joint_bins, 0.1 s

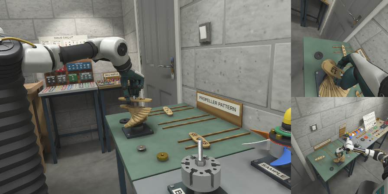R joints -2 49 104 57 -61 -12, 439 -412 146, 0 1 -100, 94 35 0, 30, tips 14 22 124, 23 67 125, 6 69 125, -10 43 56, -22 41 51. Torso joints 460. Base. Camera -38 -1016 322, 66 72 -22, 72 -69 -7

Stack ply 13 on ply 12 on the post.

128 126 126 127 128 126 41 128 128 128 128 128 128 128 128 128 128 128 128 128 128 128 128 128 128 128
